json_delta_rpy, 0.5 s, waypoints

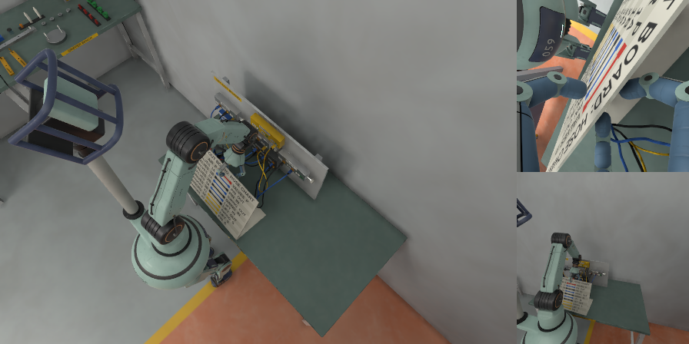R 324 56 998, -51 2 -86, 86 -4 -51, 37, tips 0 -26 132, 23 13 132, -23 13 132. Base. Camera 39 -494 2278, 28 32 -90, 73 -68 -2

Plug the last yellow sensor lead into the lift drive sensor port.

{"arm": {"position": {"x": 32.3, "y": -1.6, "z": 49.4}, "grip": 0.28, "thumb": {"thumb_x": 0.0, "thumb_y": -1.3, "thumb_z": 0.1}, "index": {"index_x": 1.6, "index_y": 1.0, "index_z": 0.0}, "middle": {"middle_x": -1.3, "middle_y": 1.0, "middle_z": 0.0}}, "base": {"forward": 0.1, "left": 0.0, "turn_left": 0.0}}
